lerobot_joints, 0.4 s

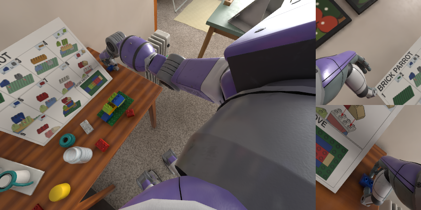R joints 64 11 -25 52 30 -52 -10, 655 -140 -4, 0 0 -100, 94 34 0, 17, tips 17 23 107, 18 66 107, 7 44 67, -10 40 59. L joints 49 58 -13 126 26 -65 35, 559 301 328, 55 12 -82, -83 8 -55, 50, tips 16 -14 124, 24 -79 125, 6 -79 125, -10 -41 66. Torso joints 456. Base. Head -40 66. Camera 121 -38 538, 31 -26 -91, -64 -77 0
{"right_j1.pos": 64.1, "right_j2.pos": 10.9, "right_j3.pos": -25.2, "right_j4.pos": 52.5, "right_j5.pos": 29.8, "right_j6.pos": -51.7, "right_j7.pos": -9.6, "right_grip.pos": 17, "right_thumb_x.pos": 17.0, "right_thumb_y.pos": 23.1, "right_thumb_z.pos": 106.6, "right_index_x.pos": 17.9, "right_index_y.pos": 65.6, "right_index_z.pos": 107.4, "right_middle_x.pos": 6.5, "right_middle_y.pos": 43.8, "right_middle_z.pos": 66.5, "right_ring_x.pos": -9.9, "right_ring_y.pos": 40.4, "right_ring_z.pos": 59.1, "left_j1.pos": 49.1, "left_j2.pos": 58.1, "left_j3.pos": -13.0, "left_j4.pos": 125.8, "left_j5.pos": 26.4, "left_j6.pos": -65.2, "left_j7.pos": 35.0, "left_grip.pos": 52, "left_thumb_x.pos": 15.6, "left_thumb_y.pos": -14.0, "left_thumb_z.pos": 124.2, "left_index_x.pos": 23.5, "left_index_y.pos": -78.6, "left_index_z.pos": 125.4, "left_middle_x.pos": 6.3, "left_middle_y.pos": -79.2, "left_middle_z.pos": 125.0, "left_ring_x.pos": -10.2, "left_ring_y.pos": -40.6, "left_ring_z.pos": 66.1, "t1.pos": 455.6, "forward.pos": 0.0, "left.pos": 0.0, "turn_left.pos": 0.0, "pan.pos": -39.9, "tilt.pos": 66.0}

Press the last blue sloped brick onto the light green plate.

{"right_j1.pos": 64.1, "right_j2.pos": 11.1, "right_j3.pos": -25.2, "right_j4.pos": 53.3, "right_j5.pos": 29.7, "right_j6.pos": -52.5, "right_j7.pos": -9.3, "right_grip.pos": 2, "right_thumb_x.pos": 16.4, "right_thumb_y.pos": 25.5, "right_thumb_z.pos": 104.8, "right_index_x.pos": 18.7, "right_index_y.pos": 60.0, "right_index_z.pos": 106.0, "right_middle_x.pos": 6.5, "right_middle_y.pos": 43.8, "right_middle_z.pos": 63.1, "right_ring_x.pos": -9.9, "right_ring_y.pos": 41.5, "right_ring_z.pos": 57.0, "left_j1.pos": 49.2, "left_j2.pos": 58.1, "left_j3.pos": -13.0, "left_j4.pos": 125.8, "left_j5.pos": 26.4, "left_j6.pos": -65.2, "left_j7.pos": 35.0, "left_grip.pos": 52, "left_thumb_x.pos": 15.4, "left_thumb_y.pos": -14.2, "left_thumb_z.pos": 124.2, "left_index_x.pos": 23.5, "left_index_y.pos": -78.4, "left_index_z.pos": 125.4, "left_middle_x.pos": 6.2, "left_middle_y.pos": -79.8, "left_middle_z.pos": 125.0, "left_ring_x.pos": -10.3, "left_ring_y.pos": -40.5, "left_ring_z.pos": 65.4, "t1.pos": 455.4, "forward.pos": -0.1, "left.pos": 0.1, "turn_left.pos": 0.0, "pan.pos": -39.8, "tilt.pos": 66.0}
